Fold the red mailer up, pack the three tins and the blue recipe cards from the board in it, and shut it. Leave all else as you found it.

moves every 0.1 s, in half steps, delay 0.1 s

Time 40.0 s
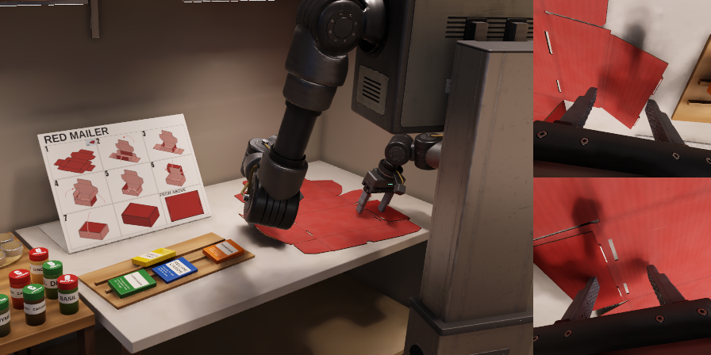C520 R585678693475594523413489452071e648616625 L511666650488595529413504450072e513620562

L554462534
L565476541
L571490543504502495500
L569510543504502492500
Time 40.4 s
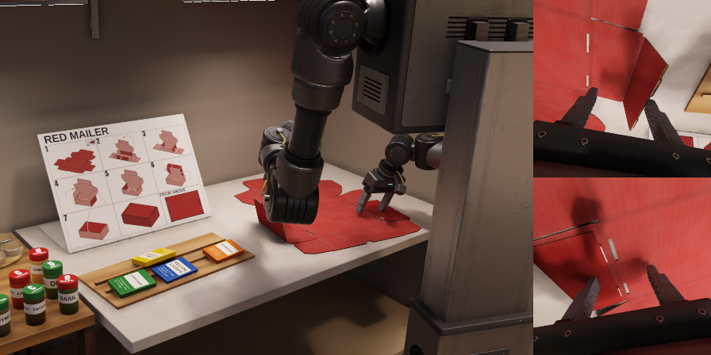C520 R585678693475594523413489452070e648616625 L523661657489595530413505451070e519620569

L563522539505500491500
L551540534507500489500e460488526
L537554525507500489500e452486520
L518560514e456488511
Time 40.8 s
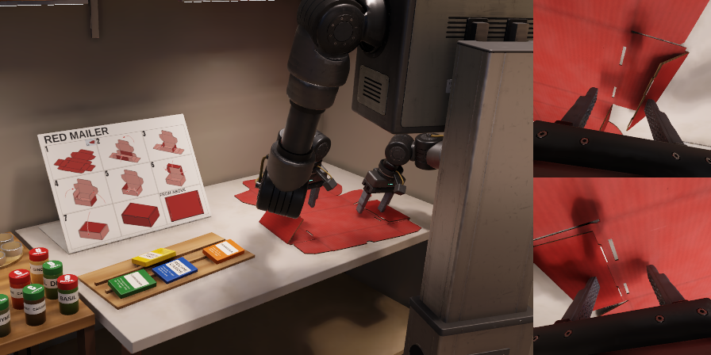C520 R585678693475594523413489452070e648616625 L533670663495594533414512451070e512618574

L505556504e465490504
L497542500e477494500
L493528498e486496498
R498504497
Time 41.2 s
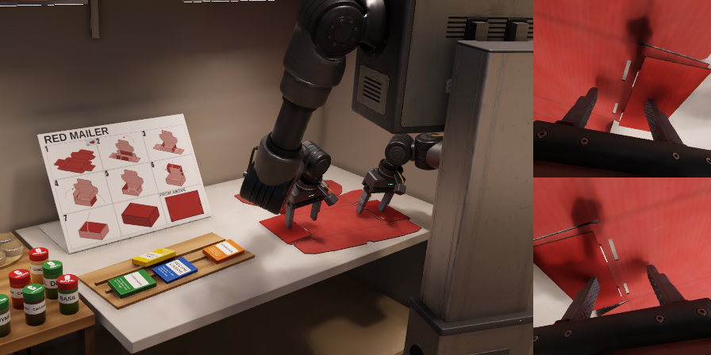C520 R585678693475594523413488452070e648616625 L533677663496594534414513451069e507616575

R498494497 L494506499499500498500
R499492498
hold
R500500500 L499502498
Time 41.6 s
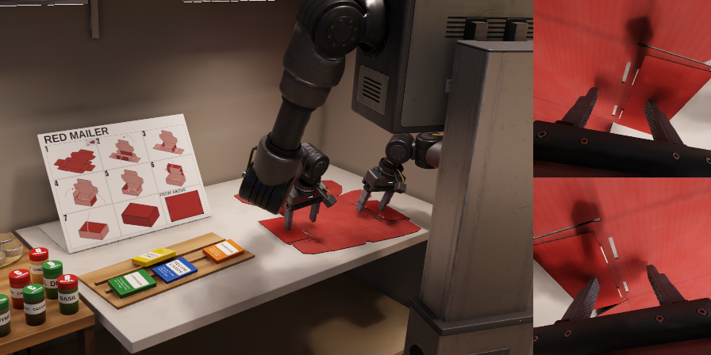C520 R585676693474594521413487452070e647616624 L533677663496594533414514451070e507617575

hold
hold
R506480505 L492478493
R519460511 L481456489498500501500
R531452517502500496500 L468450482496500505500
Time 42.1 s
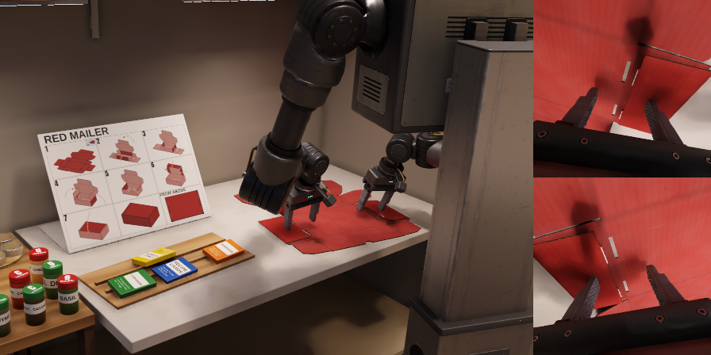C520 R586672694474594521413487452070e646616624 L531673662496594533414513451070e509617573

R539460521504500492500 L460458478496500508500
R546474527505500491500 L454474473496500508500
R549490530503500490506 L449488474493500508506
R530516530494498489500 L457516487486500501500
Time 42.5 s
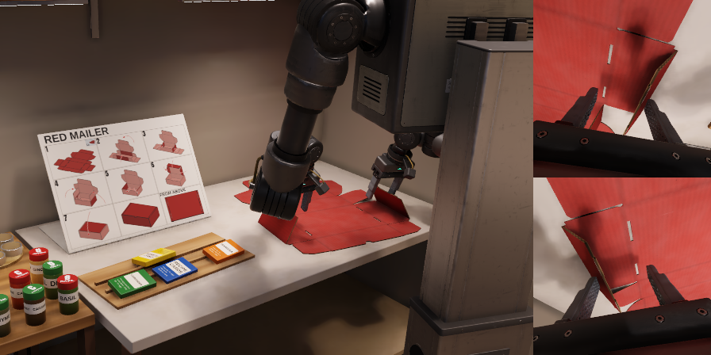C520 R594667698479595524413492452070e647616625 L523667658492595531413508451070e513619569

R509540528482498486500 L469538506479502493500
R494552525476498486500 L482552516476502488500
R487552520480498487500 L490552520479502489500
R492542509488500491500 L497542512487500493500
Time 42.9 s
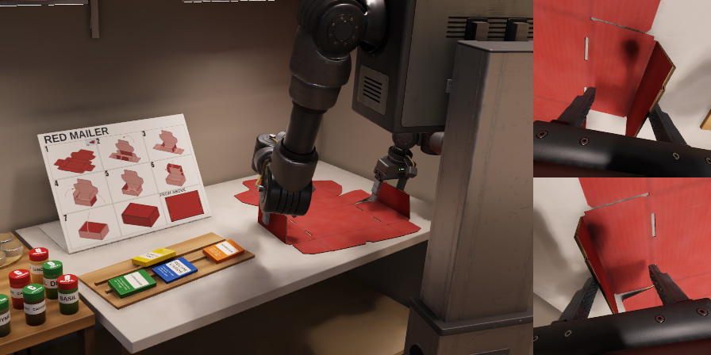C520 R596675703487598511413494451076e643609638 L518675659497598517413506451076e517618579

R498528501 L500528503
R502514496 L502514496
hold
hold
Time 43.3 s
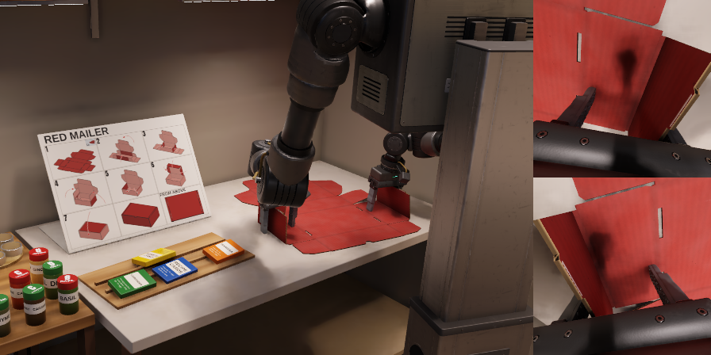C520 R595680704490599508413495451076e642608640 L518680660499599513413506451076e515617580

hold
hold
R496500498 L504502505
R493500498 L510502510
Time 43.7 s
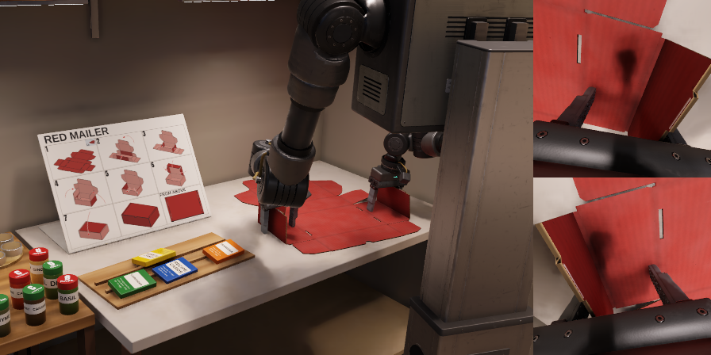C520 R595680704489599508413495451076e642608640 L518680660498599513413505451077e515617580

R490500497 L514502515
R492500499 L514500515500502500500
R494494499 L510494510
R496484498 L506484505
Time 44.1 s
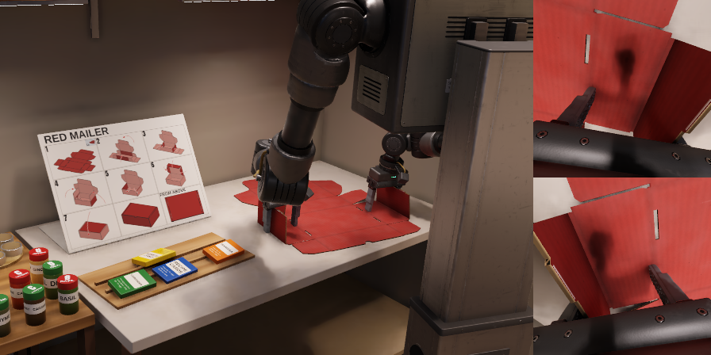C520 R594680704490599508413495451077e641608640 L520680662498599513413504451077e516616583

R494476495 L507476502
R492472493 L510472503
R489470493498500501500 L511468504
R485468491 L515466509
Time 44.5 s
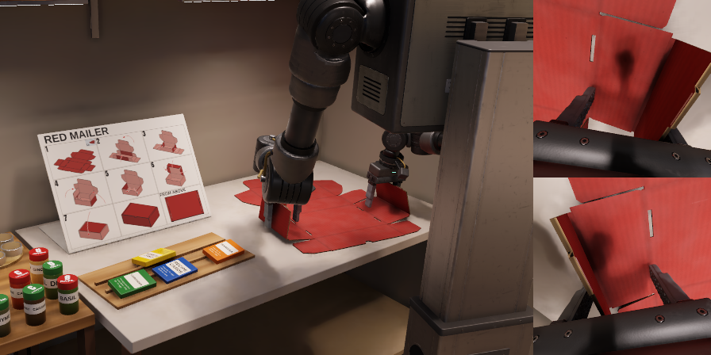C520 R594675703490599509413495451077e640609638 L521675662498599513413504451077e520616583

R479464489 L521464511
R475462484 L525462513
R467466480 L532464516
R468474482 L531472517
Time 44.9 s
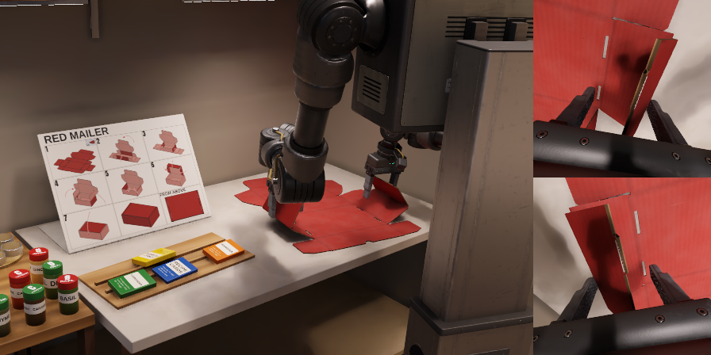C520 R590666701490599509413496452078e635609635 L525667665497599513413504451078e527616586

R492496496 L508492504
R521518511 L479514489e489504493
R536528520 L463526481
R535522516500500503500 L466522476
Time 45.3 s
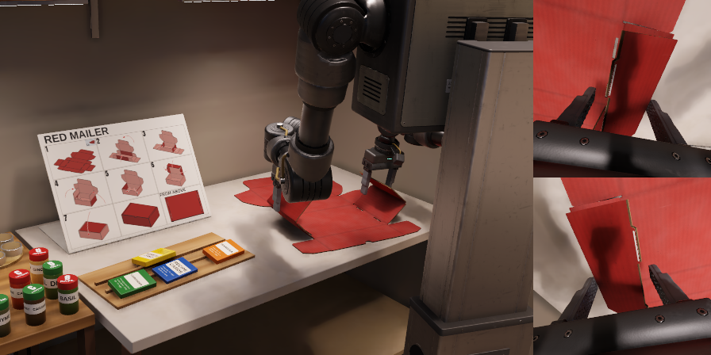C520 R591667702490599508413495451076e637609636 L523667664498599513413505452076e526616585

R537512486505502506500 L491514459506500501500
R543506451511502507500 L516506439511500504500
R548502425515502509500e541550403 L537500423515498506500
R548498415516500511500e545546392 L546498416517498509500
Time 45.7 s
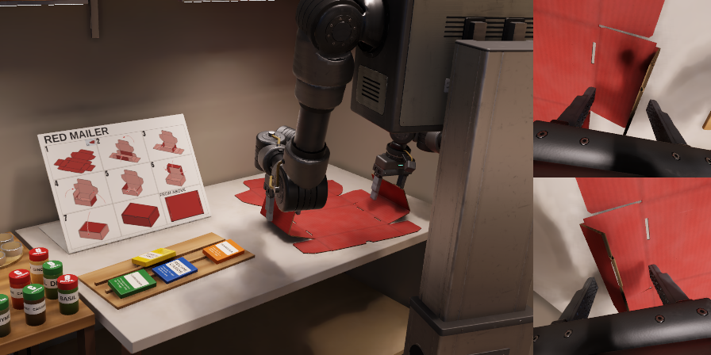C520 R600669695485598514412494452076e643616624 L524669653496598519413506451076e525621571

R550502414516500511500e552538384 L546500416517498509500
R543508421515502509470 L544506423516500508470
R533528444512502509500 L532526443512502509500
R524548469509500508500 L516548462506500511500
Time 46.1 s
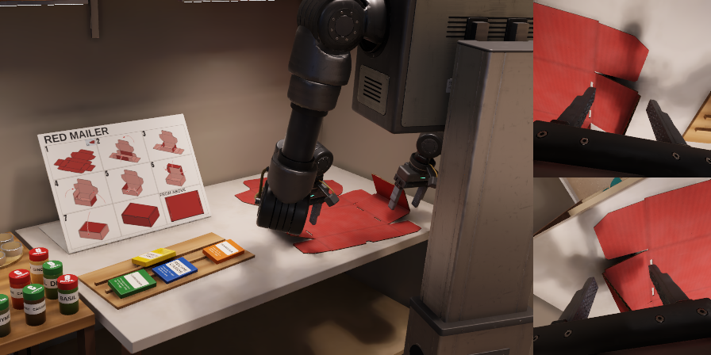C520 R609671680479595525412493452073e657622604 L533671637489595530413505452075e503618556

R517552489 L501554482502500509500
R508542497 L498544494500500503500e458480525
R502524499 L497526500
hold
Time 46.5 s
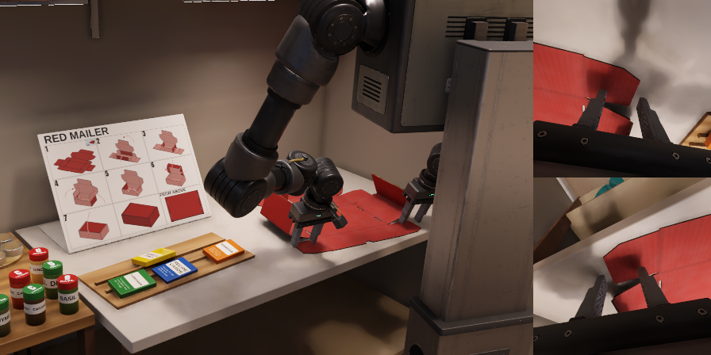C520 R611679678477594526413492452046e667621604 L533679635485594531413502451046e491613563

hold
hold
hold
R479472493500502500500 L510476510502500496500
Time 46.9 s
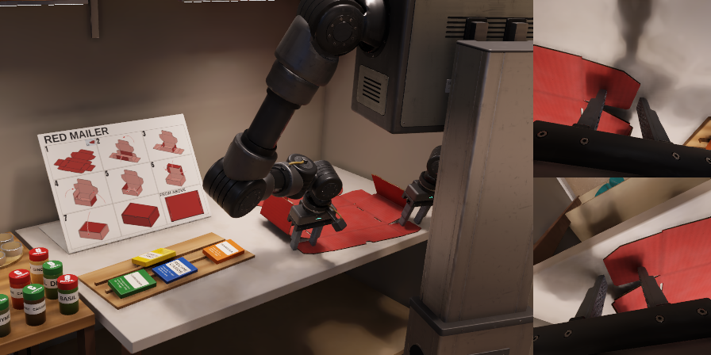C520 R611679678477594527413492451046e668621604 L533679635486594531413503451046e490613562

R457444487 L523450523505500494500
R430440491503502500500 L539448541
R414460500503502500500 L549466553503500500482
R416478532503506500500 L546478566
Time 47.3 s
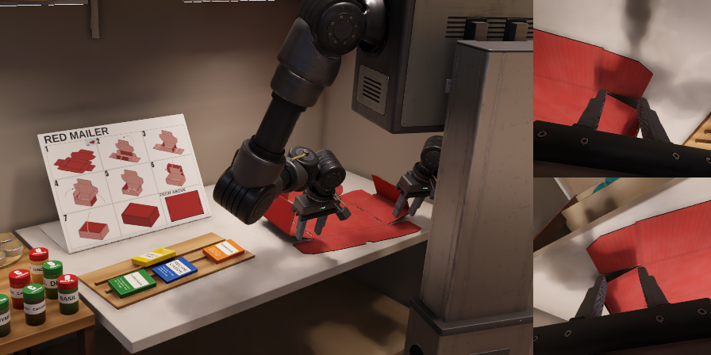C520 R601670676477593528412493452046e659622605 L539671640489594533413507452046e501617564

R431490564502508499500 L531484572502500503500
R440494586503510500500 L510492578504500505500
R443494592503510500500 L488498583504500505500
R445496596503512500500 L475504582504500505500
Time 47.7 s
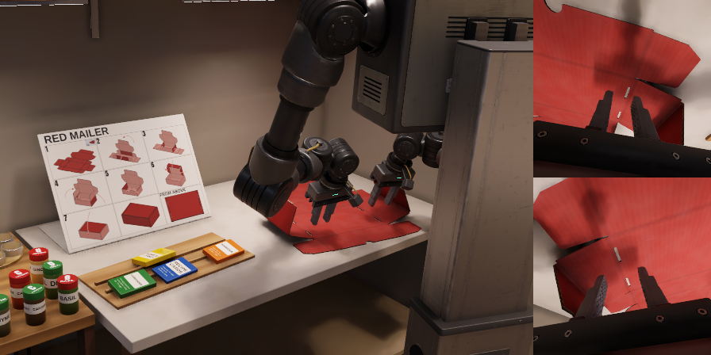C520 R585668692480593531409494459046e651617622 L543669657486592535412505452028e505615577

R443494597503512500500 L472504582505500506500
R445496598503512500500 L472504585505500506500e492466575
R451496596503510500500 L472504585504500505500e498466572
R475500592501510502500 L469504584502500506500
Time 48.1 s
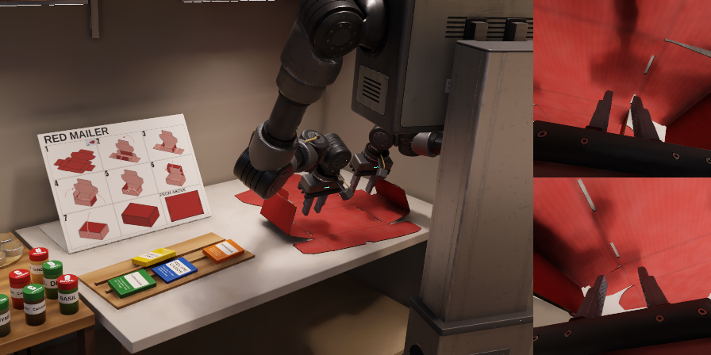C520 R575668710482592534406495465046e638607640 L539670673482591538412503452028e505609592

R506504586500510503500 L471506580502500506500
R541508579500510503500 L479512567504500505500
R559514570498508501500 L485522549504500505500
R548526546498504501500 L492532526
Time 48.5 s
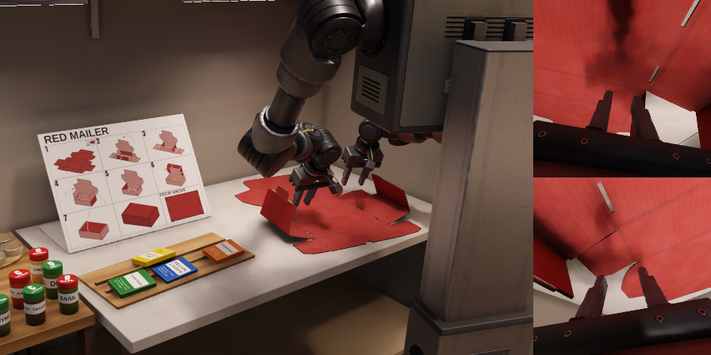C520 R578669728484592535404494472046e634598651 L533672688479590539412500452028e507603604

R524532522 L496536508
R505540504 L499532498
R497536500500500500500 L498524497
R491522495 L500516497
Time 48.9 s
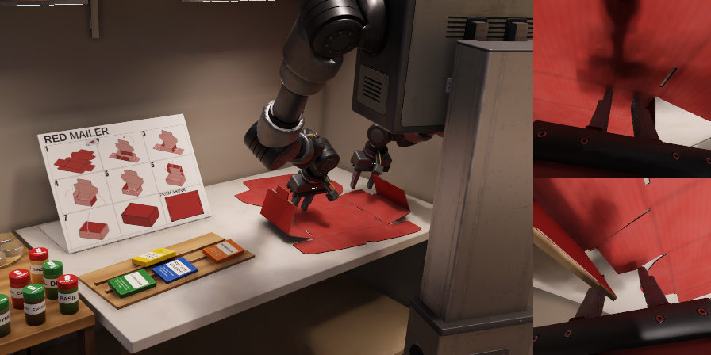C520 R583677732484592534404493473046e630593655 L532679690478589540412500452028e510602606

R488510491 L500514497
R487504493 L500516497
R485500497
R485490497
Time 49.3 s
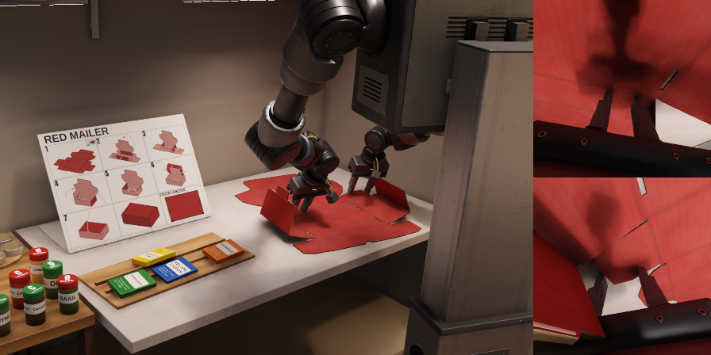C520 R581678730484592534404493473046e628593654 L532679690478589540412500452028e510602606

R486478495
R483470491500496500500
R478468484501494502500
R473466478500492503500e519520485
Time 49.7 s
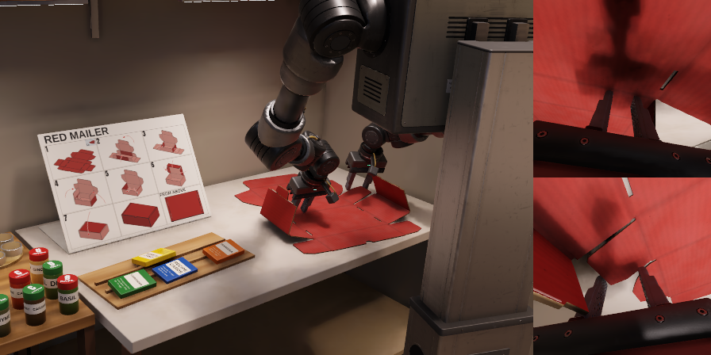C520 R579672729484592535404494472047e631596652 L532679690477589540413500452028e510602606

R465468471498490504500
R457470465499486506500
R452474461499486506500
R452482461498486507500
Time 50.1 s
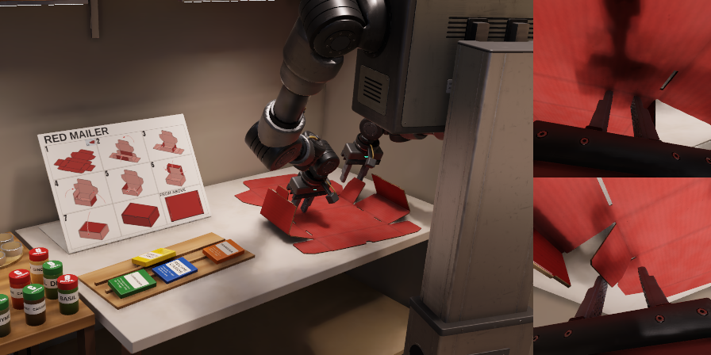C520 R572665723479592534407492464047e633600648 L532679690477589540412500452028e510602606

R453492463496486511500
R457508465494484515500
R457520465493484518500
R461534472492490519500
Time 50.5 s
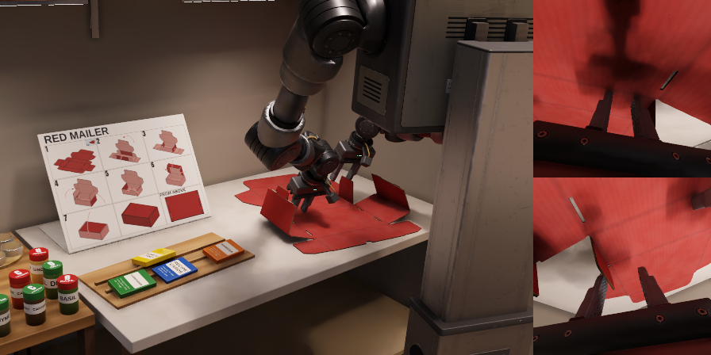C520 R562664715468590529412483455046e630602644 L532679690478589540412500452028e510602606

R468542482492496516500
R481544492493500511500
R489544496496500505500
R496538501
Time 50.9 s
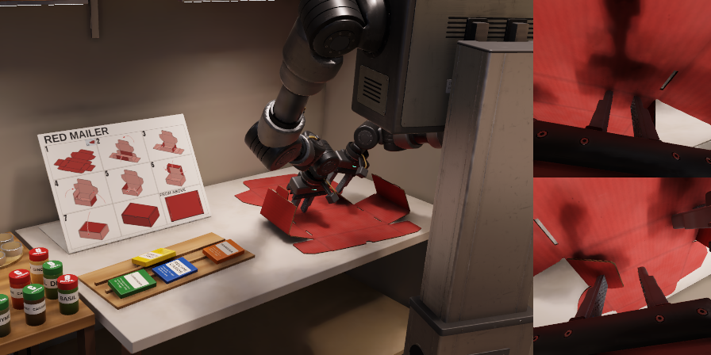C520 R557672711459588524416473454046e627601644 L532679690478589540412500452028e510602606

R500530503
hold
R502502503
R509482505500500497500
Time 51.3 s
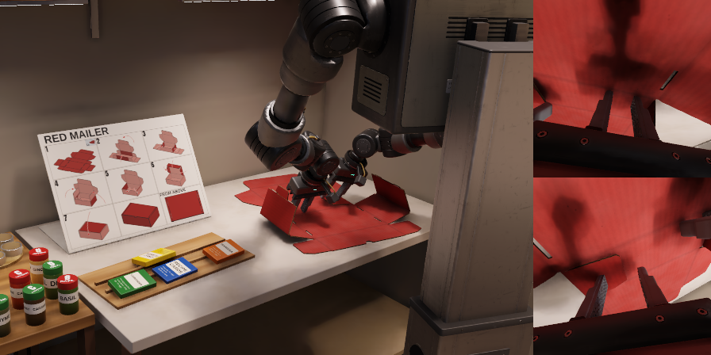C520 R556676711458588524416473454046e626600645 L532679690478589541412500452028e510602606

R520462513501502494500
R530454522504504489500
R536464530508506484500
R539480538507512479500
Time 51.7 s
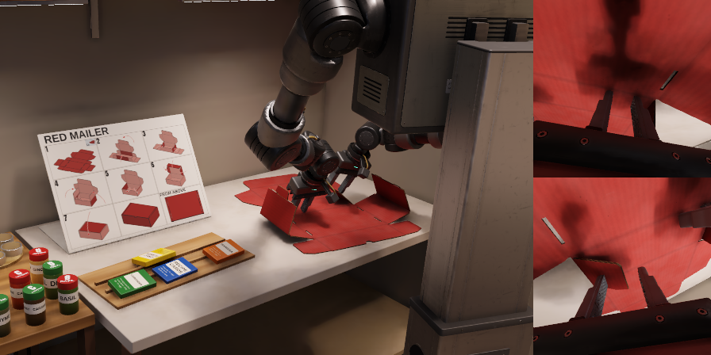C520 R561668714464589527414478455046e630602644 L532679690477589540412500452028e510602606

R543492543507516479500
R528498529505512486500
hold
hold
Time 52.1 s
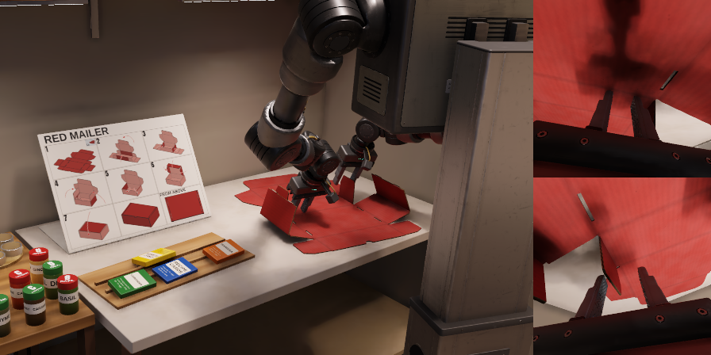C520 R568666720477591533408490462046e631601647 L532679690478589540412500452028e510602606

hold
hold
hold
R498504504
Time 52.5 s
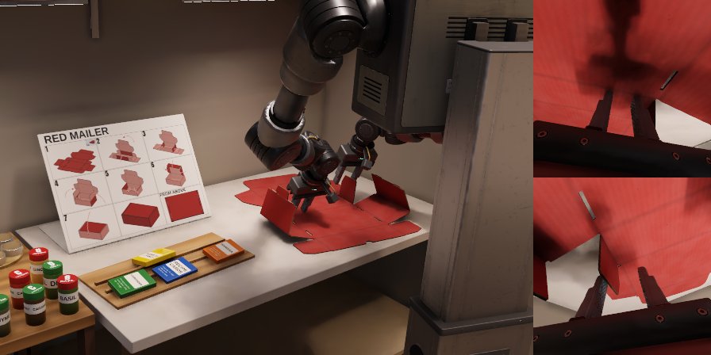C520 R568666720477591533408490461046e631601647 L532679690478589540412500452028e510602606

R498506504
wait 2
R500502503
hold
R503502498500498500500 L501512494499500498518
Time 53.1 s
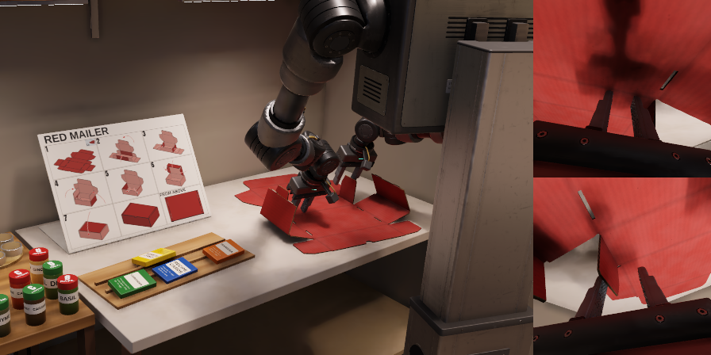C520 R568667720477591533408490461046e631600647 L532679690478589540412500452028e510602606

R523504467499492498500 L504490482
R545504435498486497500 L509466463
R558502412498486497500 L518458435502500499500e462520448
R559500406499488498500 L529470410503500498500e460524435
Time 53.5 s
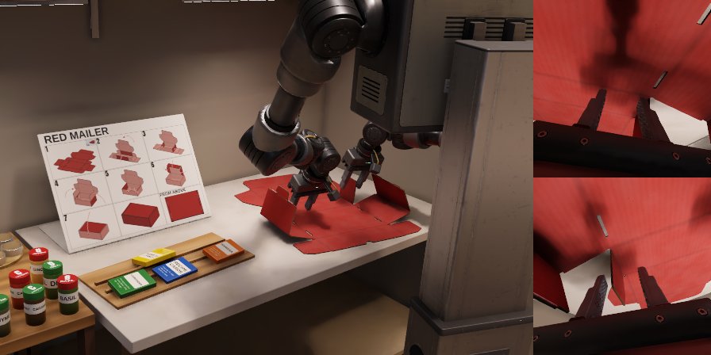C520 R575667710476592530411491455046e640609638 L534674684478589540412501452046e505605600

R556504406 L532482397505500496500
R556506409499498498500e554540420 L532486397505500496500
R553506411498500497500e550534421 L531488400502502496500
R554506413e547528420 L530488401502502496500
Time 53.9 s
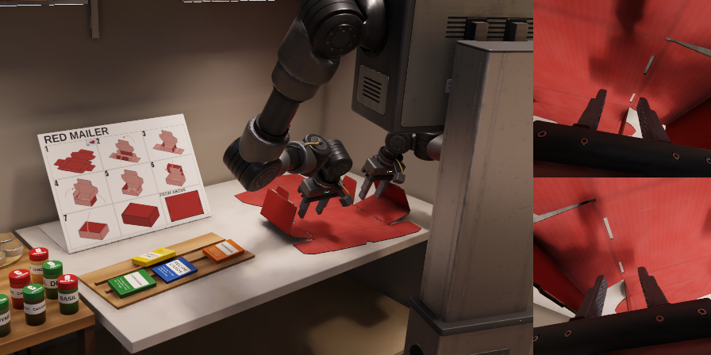C520 R586668691476593529413492452046e652618621 L541670663481588543412504452046e497609586

R559508416499500498500 L521490400499500496500
R563508431499500498500 L504496404496500495500
R576516461498500497500 L476506413488500491500
R584522491 L450518425483500491500
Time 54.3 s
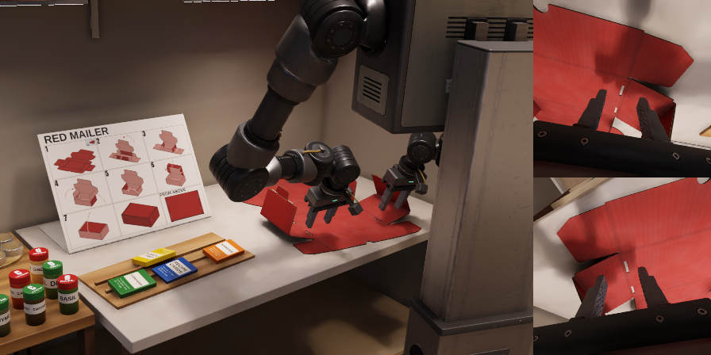C520 R600669677477593528412493452046e660621606 L541669644485590541412507453046e491612572

R572536508497500500500 L446536440482500496500
R549546510496500501500 L461544462485500504500
R526546508 L479542483
R509536505 L492536496
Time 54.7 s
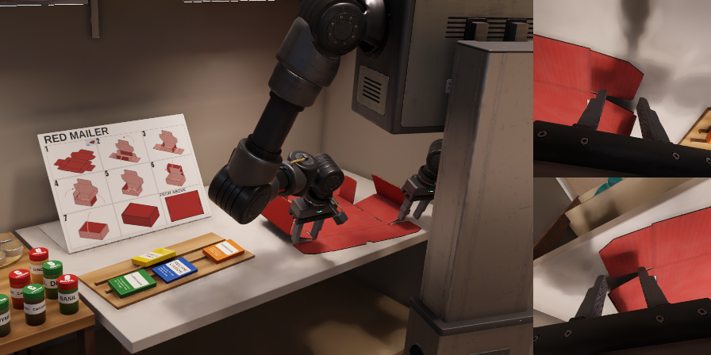C520 R611679679477594526412492452046e667621605 L533678635485594531412502452046e493614559

R500520500 L497520500
hold
R499506498
hold
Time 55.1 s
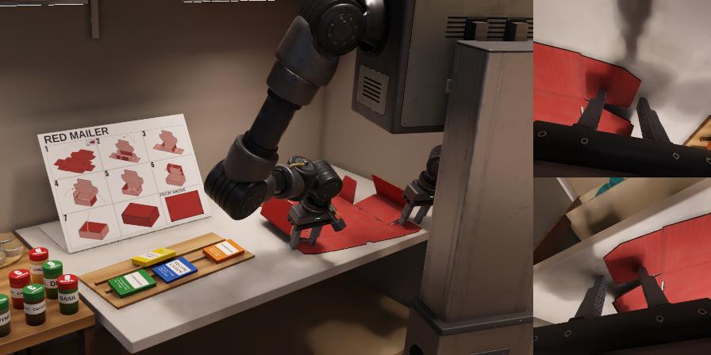C520 R611679679477594527412493452046e669621606 L533679635485594532412503452046e491614561

hold
R490506490 L503512498
R481506482 L505520494
R476506478 L505522494497500500500
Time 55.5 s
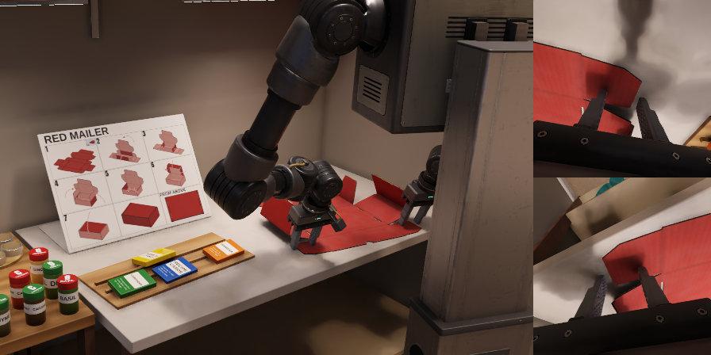C520 R610679678478594527412493452047e669621605 L533679635485593533413503451044e490613561

R478504484
R482500486497498502500
R483492488
R481482489
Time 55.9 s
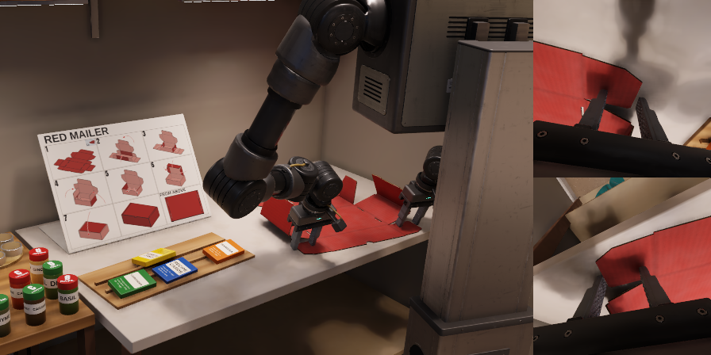C520 R609679676479594527412494452050e668621605 L533679635486593532413504451043e490613561

R480474490498498504506
R476470488
R473466488
R465464484
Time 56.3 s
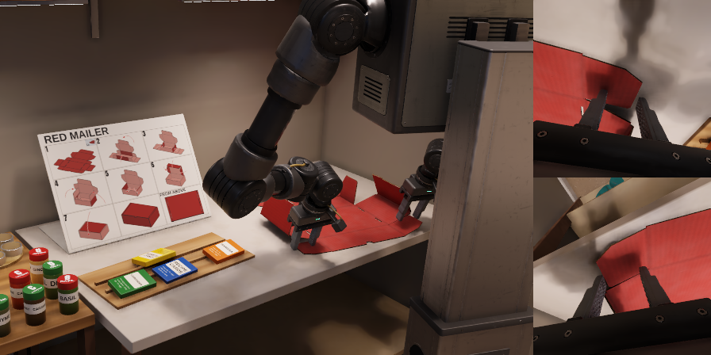C520 R608672676479594527412494452050e664622602 L533679635485593533413504451044e490613561

R457464480
R448466475496498508500
R440472471
R430484465495498509500
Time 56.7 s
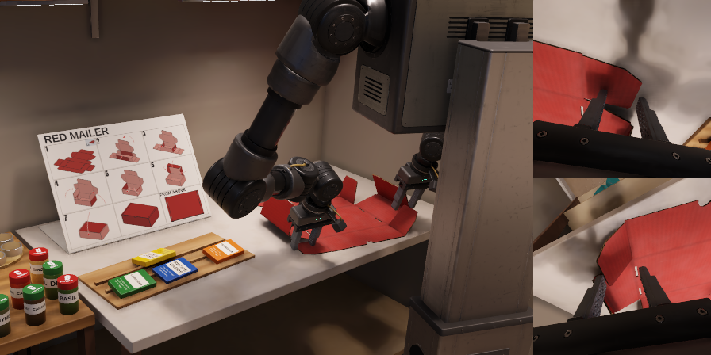C520 R601663672478594528412494452049e652622598 L533679635485593533413504451044e490613561

R428500462493498513500
R428520462489498516500
R440524471491500515500
R450534475492500516500
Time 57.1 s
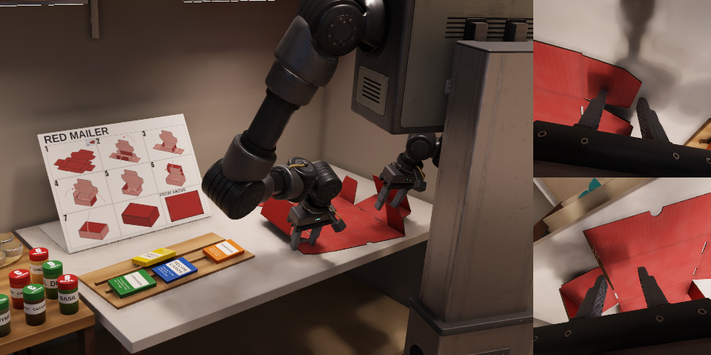C520 R587665664471593522413484452046e648623596 L533679635486593533413504451044e490613561

R463546481492500516500e534500514 L504520495
R480554490e537500519
R497552500496500505500e533498517 Le502500509
R505546504e525498513 L504512495498502497500
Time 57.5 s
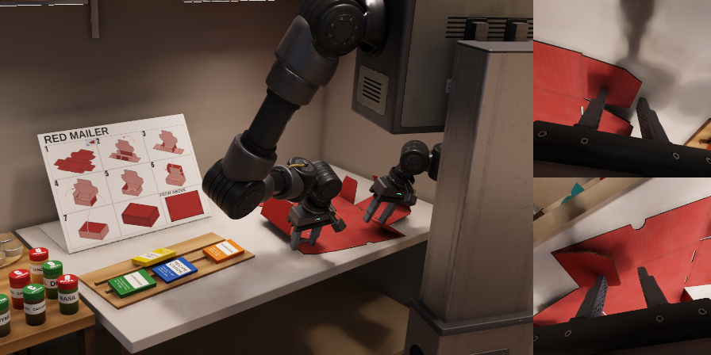C520 R583676662464591519415476453046e655623600 L533679635486593533413504451045e490613561

R506534505e520498510 L506504495501502492500
R505526504500500500500e512500506 L513502500
L521504507
L524504514499500498500
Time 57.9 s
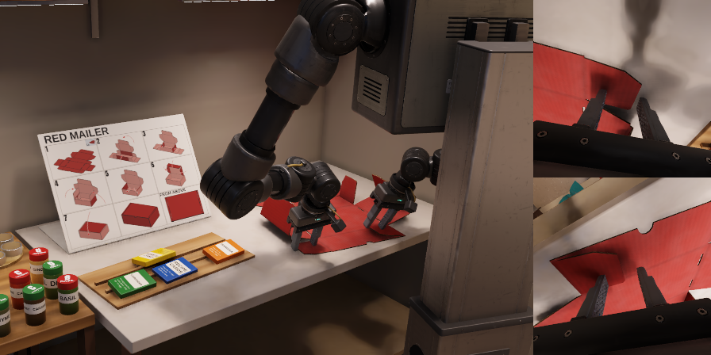C520 R583676662464591521415477453044e657622601 L534679634489593534413507452047e490613561

L523502517
R504526502 L519496515
L515490513
L514480512
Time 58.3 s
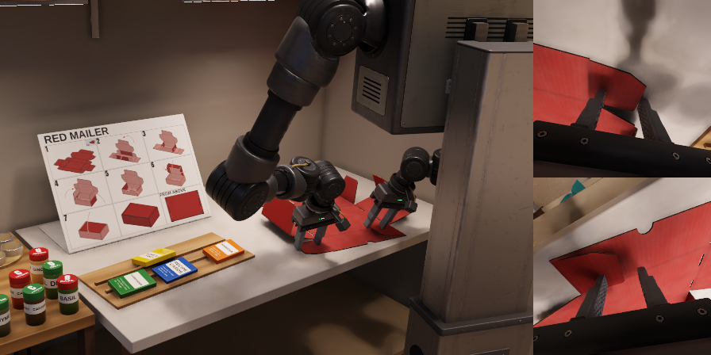C520 R583676663464591521415478453045e658622601 L536679635488594533413506451049e493614561

L515474513502502496507
L518468514
L522464516
L529460521504500495500
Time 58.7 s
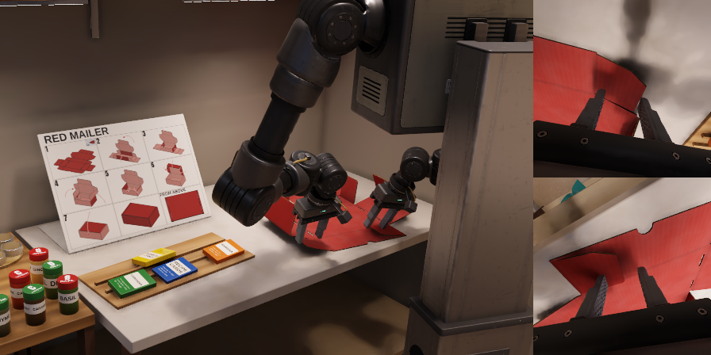C520 R583676663465591521415478453045e658622601 L538671636488594533413506452049e497616559

L537460525
L546462530
L555468536504500492500
L565480541504500489500
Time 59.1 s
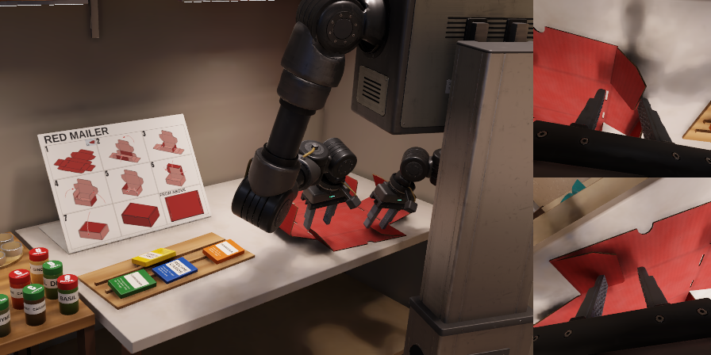C520 R583676663464591522415478453045e658622601 L544663639488594533413506451049e508620560

L569496543506502488500
L569518543506502485500
L561536539507500482500
L545556529507500482500e466484544
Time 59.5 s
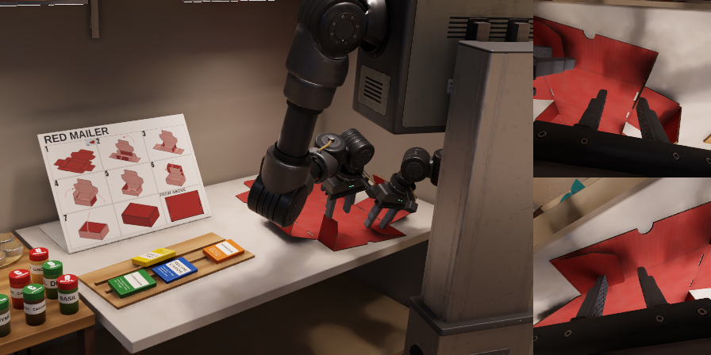C520 R583676663464591521415477453044e658622601 L559662648496593538414516452043e512619569

L527568519508500484500
L511560514506500488500
L502552506
L498540501
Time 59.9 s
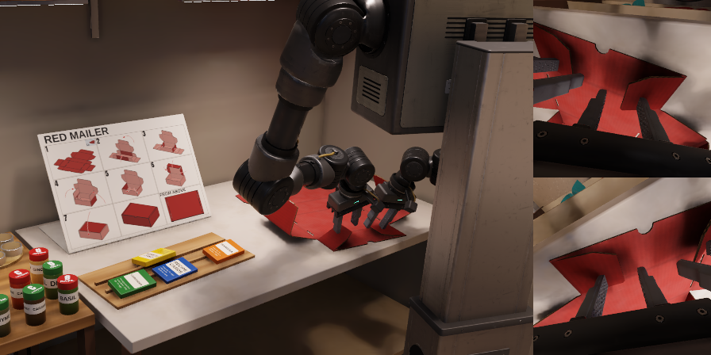C520 R583676663464591521415477453045e658622601 L562675649502591541415523453046e505616576

R502524499 L496526501
R499514498
R499506498 L496508501
R502504499 L496506501499500498500
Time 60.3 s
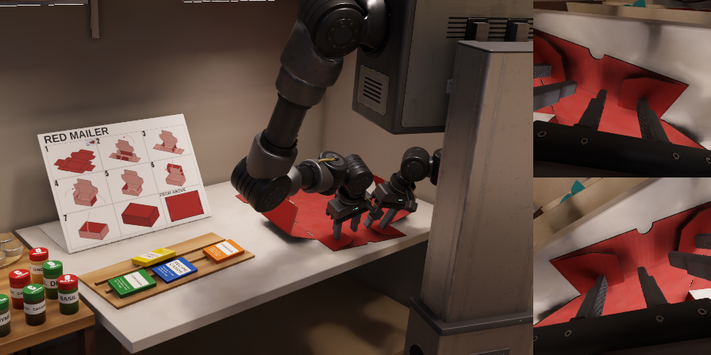C520 R583676663464591520415477453046e657622600 L562676649503591541415524453045e504615576

hold
hold
hold
Le482486522
